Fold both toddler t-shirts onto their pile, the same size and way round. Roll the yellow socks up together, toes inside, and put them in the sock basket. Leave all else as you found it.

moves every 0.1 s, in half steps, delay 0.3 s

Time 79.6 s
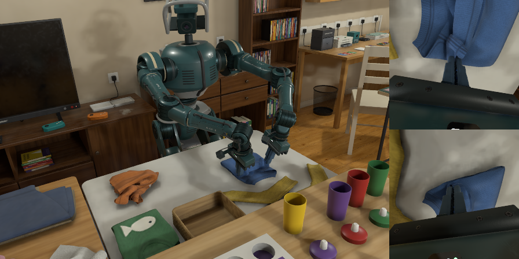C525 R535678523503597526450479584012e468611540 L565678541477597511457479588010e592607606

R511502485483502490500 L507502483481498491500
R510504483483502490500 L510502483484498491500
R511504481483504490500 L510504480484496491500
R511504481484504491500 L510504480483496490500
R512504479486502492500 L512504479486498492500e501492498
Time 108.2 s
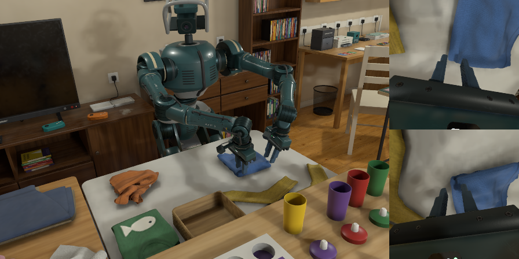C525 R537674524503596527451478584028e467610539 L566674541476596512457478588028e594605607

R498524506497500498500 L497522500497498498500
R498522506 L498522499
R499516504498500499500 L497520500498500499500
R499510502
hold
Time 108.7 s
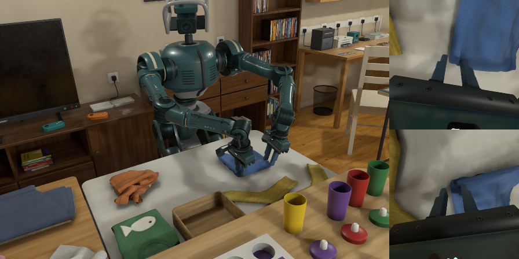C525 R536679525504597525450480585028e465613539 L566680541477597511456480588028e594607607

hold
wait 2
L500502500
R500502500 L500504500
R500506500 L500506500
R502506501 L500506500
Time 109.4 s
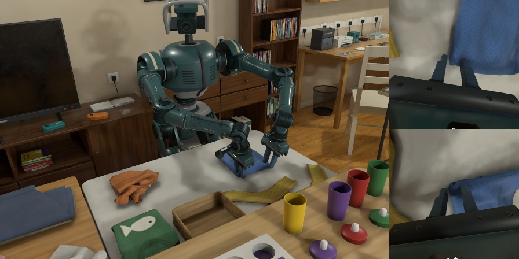C525 R536681526504597524450481585028e465614539 L566681541478597510456481588029e594608607

R500506503 L499506502
R500506503 L499506502
R500506500 L499506502
R500504500 L498506499
hold
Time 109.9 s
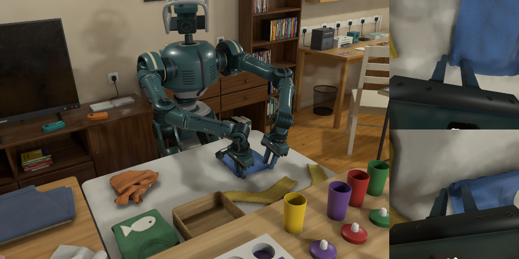C525 R536682526504597524450481585028e465614540 L566682541478597510456481588029e593609607

R500506500
L500506500
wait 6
R500506500500500500495 L498506499500500500495
R501506498 L500506497
R502506497500500500491 L501506496500500500491
R504506495 L502506494
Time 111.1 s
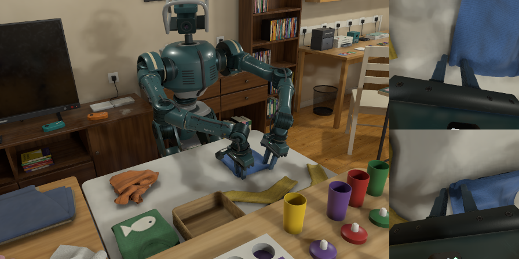C525 R536682526504597524450481585028e465614540 L565682542478597510456481588028e593609607

R504506495500500500494 L504506495500500500494
R504508495 L504508495
R505508494500500500493 L505510494500500500493
R506508492500500500493 L506508492500500500493
R504510491 L506512492500500500495
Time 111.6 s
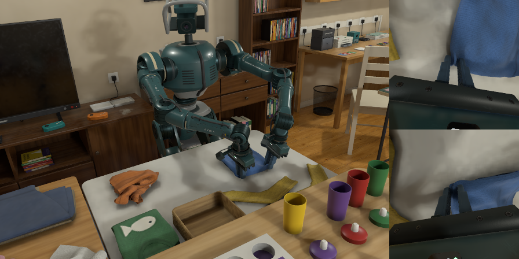C525 R537682525505597524450481585014e466615540 L566683540478597510456481588015e592609606

R503510492 L504510495500500500495
R501508496
hold
hold
hold
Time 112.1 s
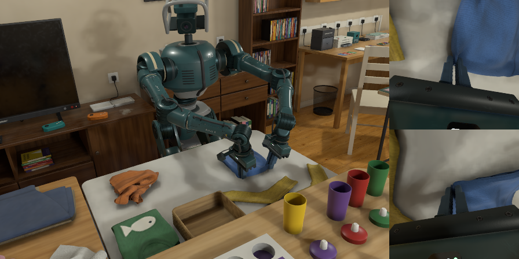C525 R538682524505597525450481585008e468615541 L566682539477597510456481588007e591609605

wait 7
L501510498
R498502499 L502504501500500497500
R498496499 L500498503
R497486500498502499500 L499490504
R496478505 L499482504498498499500
R495470506 L498472506
R494466508497500500500 L495464506498500499500
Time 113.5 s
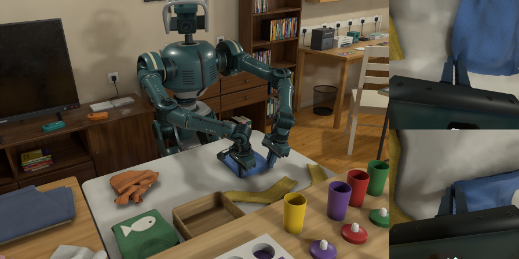C525 R537681524505597524451481585007e467614540 L566681540478597510456481588006e592608606

R493462510 L493462510498500499500
R492458511498502499500 L493458513497500498500
R491456516497502498500 L490456517495500496500
R490454520494500498500 L489454519494498498500
R488452523492500497500e468472489 L485452524494498498500
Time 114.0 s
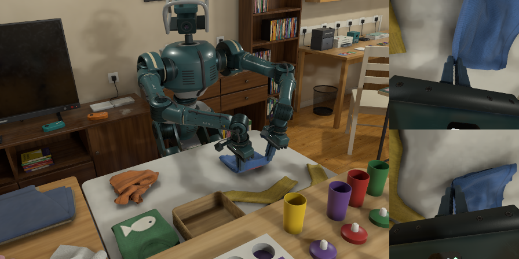C525 R535670527506597522452484586007e461610537 L565670542480598507455485588006e597603609

R486450527494502495500e467468488 L486450527492498497500
R484448525494502495500 L486448527494500495500
R484446525492502497500 L487446525494500495500
R490442520492502497500 L488442521494498495500
R492442514494500495500 L491440516492498497500
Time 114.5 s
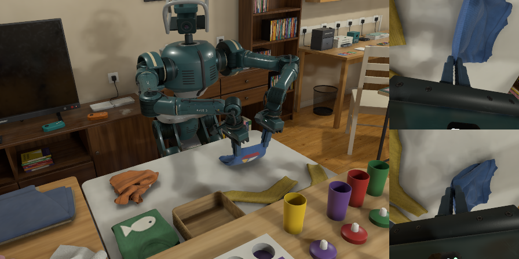C525 R532656533510598514452492587007e453603534 L561657549483599500454493588006e603595616

R495438506487502493500 L495438506487498493500
R499434502484504491500 L497434500484498491500e507456517
R500430500481502489500 L497430500481496489500
R501430498480502490500 L500430500480496490500
R501436498480504490500 L500434500480496490500
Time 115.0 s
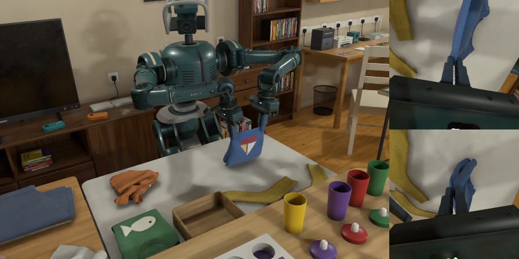C525 R530641536515599504454504589007e447595533 L560642552489599490452504588006e606585621

R503442500481504489500 L500440500481498489500
R502450497481504489500 L498450499481498489500
R502458494480504490500e490470503 L501458496481496489500
R505464489481502491500 L505464489481496489500
R509466484483502490500 L508466486480496490500
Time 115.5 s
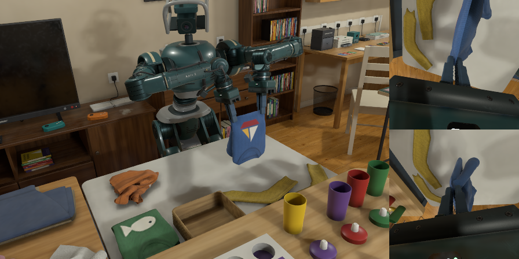C525 R531624535525596485458525587007e444586534 L559625552499596471451525584006e608576626

R511470481483504490500 L509470481481498491500
R512474479483504490500 L511472481484498491500
R512478479484502491500 L512476479484498491500
R512482477486502492500 L512480477484498491500
R512486477487502493500 L512486477486498492500
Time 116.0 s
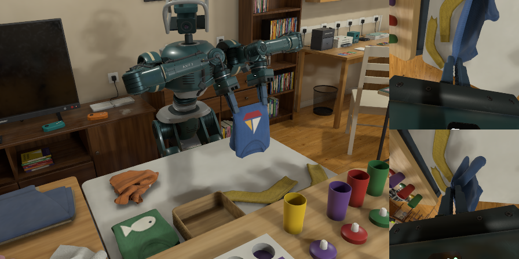C525 R533615531533589468464543583007e443581534 L562616548509589456451543576006e608572628

R511488478487502493500 L511488478487498493500
R510490483489502495500 L511490481489498495500
R509492484491502496500 L509492484491498496500
R508496486494502495500 L507496487494498495500
R505498489495500496500 L505498489495498496500
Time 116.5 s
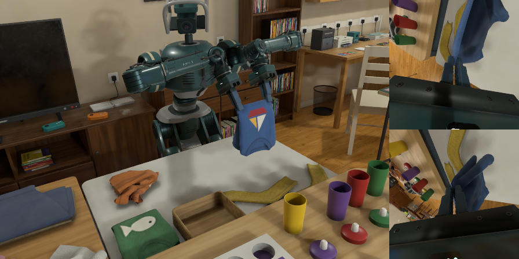C525 R536611525537582457468555577007e444580535 L565612541516582445453556569006e607571627

R502500494497500498500
R501500498 L501500498498500499500
hold
hold
hold
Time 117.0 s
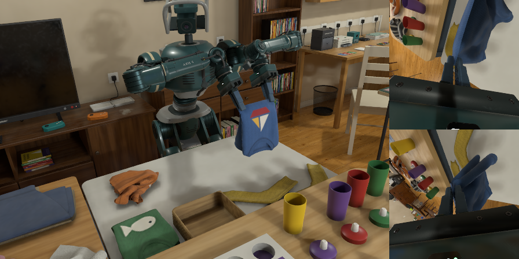C525 R537611523539580454470558576007e444580535 L566611540518580442454559567006e607571627

hold
hold
hold
hold
hold
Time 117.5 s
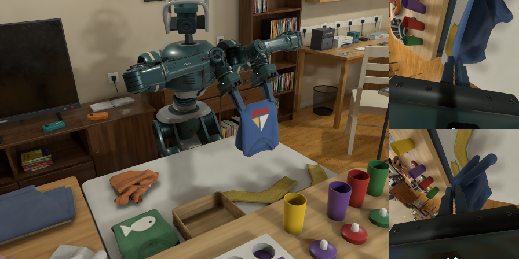C525 R537611523539580454470558576007e444580535 L566611540518580442454559567006e607571627

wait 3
B500497500
B500492500
B500487500
L498500499 B501483500
B502479501
B502475501
B502472500
B502469500
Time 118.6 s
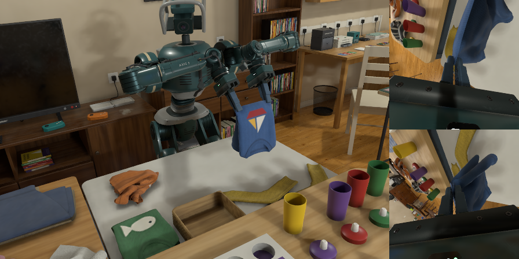C525 R531611519539580454470558576007e437580531 L560611536518580442454559567006e601571623

B502466501
B502464501
B503463500
B503463500
B502463501
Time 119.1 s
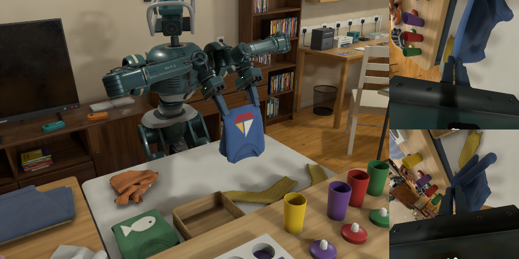C525 R519611511539580454470558576007e423580522 L547611528518580442454559567006e586571614

B502463501
B502464501
B503466500
B502468500
B502471501
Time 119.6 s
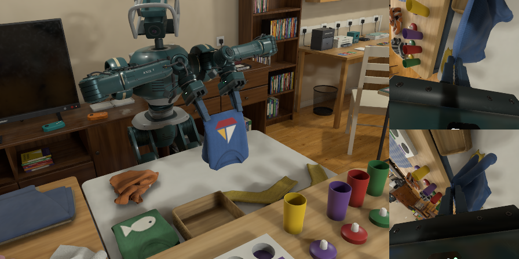C525 R501611501539580454470558575007e406580511 L530611518518580442454559566006e569571604

B502475501
B502479500
B501483500
B501487500
B500492500
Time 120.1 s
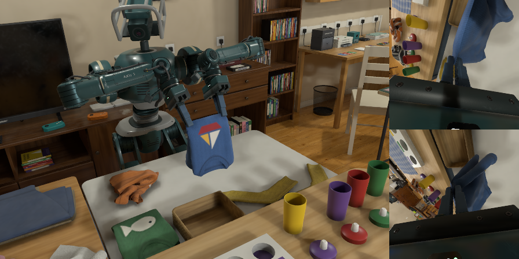C525 R488611492539580454470558575007e394580503 L517611509518580442454559566006e556571596

B500496500
hold
B500499500
B500498500
B500497500
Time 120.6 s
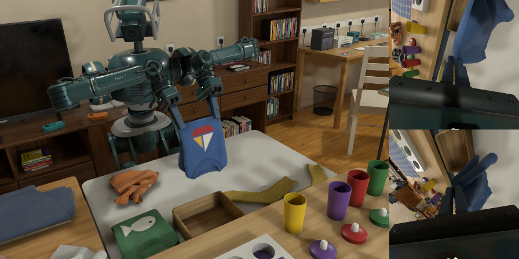C525 R484611490539580454470558575007e390580501 L512611507518580442454559566006e553571594

B501496500
B501495500
B500494500
B500493500
B500492500
